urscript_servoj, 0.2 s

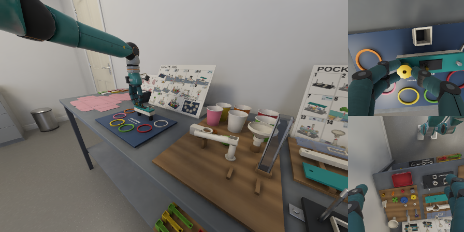R joints 99 104 -54 124 125 -107 -39, 285 -332 370, 0 0 -100, 0 100 0, 126, tips 0 -75 146, 12 74 147, -12 74 147. L joints 54 82 -52 58 -86 80 -103, 446 622 86, 0 0 -100, -3 -100 0, 15, tips 0 16 145, 12 -16 147, -12 -16 146. Torso joints 480. Base. Head 46 24. Camera 173 66 269, 64 66 -41, 72 -70 0
servoj([1.7284, 1.8076, -0.9480, 2.1707, 2.1734, -1.8594, -0.6773]) # right
rq_move(0) # right
set_thumb([0.000, -0.075, 0.146]) # right
set_index([0.012, 0.074, 0.147]) # right
set_middle([-0.012, 0.074, 0.147]) # right
servoj([0.9379, 1.4330, -0.9151, 1.0204, -1.4942, 1.4009, -1.8043]) # left
rq_move(224) # left
set_thumb([0.000, 0.016, 0.145]) # left
set_index([0.012, -0.016, 0.147]) # left
set_middle([-0.012, -0.016, 0.146]) # left
set_torso([0.480])
set_base([0.000, 0.000, 0.0000])
set_head([0.8002, 0.4193])

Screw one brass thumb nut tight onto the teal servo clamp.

servoj([1.7273, 1.8084, -0.9487, 2.1708, 2.1730, -1.8586, -0.6785]) # right
servoj([0.9282, 1.4378, -0.9038, 1.0297, -1.4965, 1.3998, -2.2759]) # left
rq_move(254) # left
set_thumb([0.000, 0.005, 0.141]) # left
set_index([0.012, -0.009, 0.144]) # left
set_middle([-0.012, -0.008, 0.144]) # left
set_base([0.000, 0.000, 0.0002])
